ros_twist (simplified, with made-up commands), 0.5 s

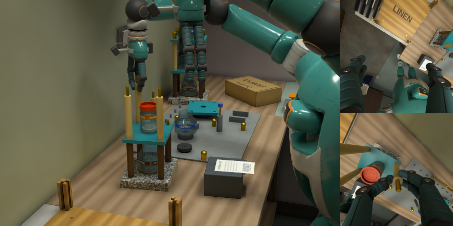R 553 -306 285, 2 -3 -100, 23 -97 3, 9, tips 0 -14 145, 12 12 147, -12 14 146. L 491 187 468, 0 0 -100, 0 -100 0, 126, tips 0 75 145, 12 -74 147, -12 -74 147. Base. Camera 671 1088 703, -14 -93 -34, -99 16 -1

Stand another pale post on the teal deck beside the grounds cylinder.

right_twist: {linear: {x: -0.001, y: -0.001, z: 0.007}, angular: {x: 0.00, y: 0.00, z: 0.00}}
right_gripper: {position: 0.015}
right_thumb: {thumb_x: 0.000, thumb_y: -0.047, thumb_z: 0.020}
right_index: {index_x: 0.000, index_y: 0.040, index_z: 0.014}
right_middle: {middle_x: 0.000, middle_y: 0.036, middle_z: 0.013}
left_twist: {linear: {x: 0.000, y: 0.000, z: 0.000}, angular: {x: 0.00, y: 0.00, z: 0.00}}
left_gripper: {position: 0.126}
left_thumb: {thumb_x: 0.000, thumb_y: 0.000, thumb_z: 0.000}
left_index: {index_x: 0.000, index_y: 0.000, index_z: 0.000}
left_middle: {middle_x: 0.000, middle_y: 0.000, middle_z: 0.000}
cmd_vel: {linear: {x: 0.000, y: 0.000}, angular: {z: 0.000}}
